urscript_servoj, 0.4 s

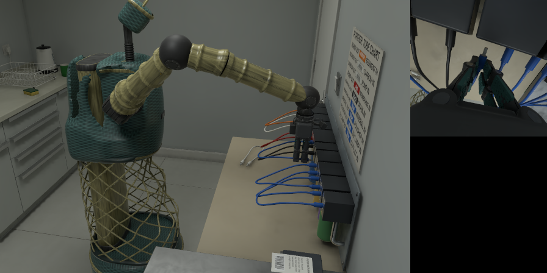R joints 138 33 21 81 -42 -67 17, 842 -411 1046, 1 -1 -100, -5 -100 1, 13. Torso joints 587. Base. Camera 673 -1686 1688, -14 90 -41, 99 15 0
servoj([2.4019, 0.5716, 0.3660, 1.4222, -0.7391, -1.1671, 0.2893])
rq_move(226)
set_torso([0.587])
set_base([0.000, 0.000, 0.0000])

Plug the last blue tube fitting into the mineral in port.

servoj([2.3805, 0.5624, 0.3730, 1.3824, -0.7292, -1.1789, 0.2712])
rq_move(254)
set_base([0.000, 0.000, 0.0003])
